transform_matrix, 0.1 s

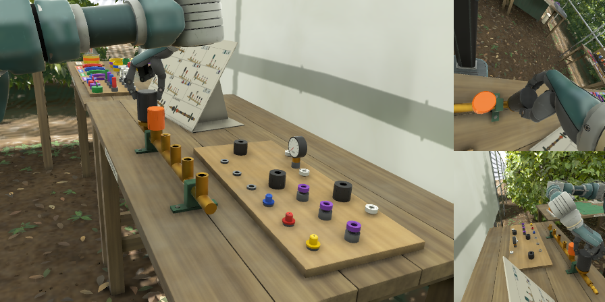R 431 179 143, 0 -1 -100, -81 59 -1, 44, tips 15 16 125, 24 76 126, 6 76 125, -10 43 56, -22 42 51. Base. Camera 94 -815 369, 48 81 -34, 87 -49 4
matrix: -0.585 -0.811 -0.001 0.431 -0.811 0.585 -0.015 0.179 0.013 -0.008 -1.000 0.143; gripper: 0.044; thumb: 0.015 0.016 0.125; index: 0.024 0.076 0.126; middle: 0.006 0.076 0.125; ring: -0.010 0.043 0.056; little: -0.022 0.042 0.051
base: 0.000 0.000 0.000

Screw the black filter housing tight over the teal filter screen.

matrix: -0.741 -0.672 -0.002 0.430 -0.672 0.741 -0.006 0.179 0.005 -0.003 -1.000 0.142; gripper: 0.030; thumb: 0.017 0.039 0.120; index: 0.023 0.065 0.124; middle: 0.005 0.065 0.122
